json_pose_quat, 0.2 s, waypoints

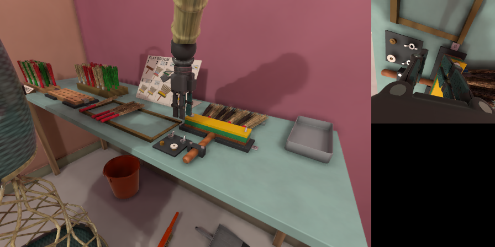R 613 -253 94, 0 0 -100, 98 18 0, 34. Base. Camera 175 -690 355, 65 62 -45, 70 -72 2
{"arm": {"position": [0.613, -0.253, 0.094], "rotation": [0.000, -0.639, -0.769, 0.002], "gripper": 0.034}, "base": [0.000, 0.000, 0.000]}

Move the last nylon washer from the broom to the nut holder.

{"arm": {"position": [0.657, -0.247, 0.093], "rotation": [0.000, -0.639, -0.769, 0.001]}}
